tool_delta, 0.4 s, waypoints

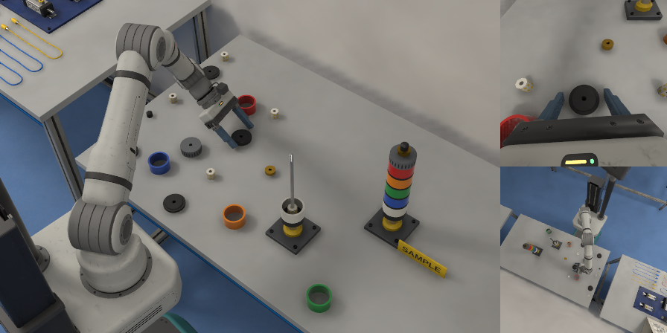R -108 1415 1352, 60 71 -38, -53 -1 -85, 76. Base. Camera 2194, -4 75 66, 100 6 0

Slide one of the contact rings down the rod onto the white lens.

R498500502500501500471 B500500500
